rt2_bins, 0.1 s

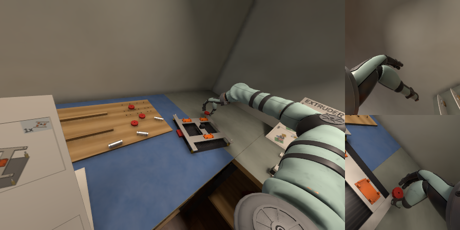R 498 -651 54, 0 0 -100, 99 -17 0, 41, tips 13 13 105, 20 66 105, 5 66 105. L 556 429 355, 69 13 -71, -70 -12 -70, 79, tips 12 7 104, 18 -85 106, 3 -85 105. Base. Head -42 20. Camera 251 -63 376, 53 -63 -57, -63 -74 23

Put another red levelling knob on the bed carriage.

0 128 128 131 128 128 128 126 128 128 128 128 128 128 128 128 128 128 128 128 128 128 128 4 128 128 128 128 128 128 128 128 128 128 128 128 128 128
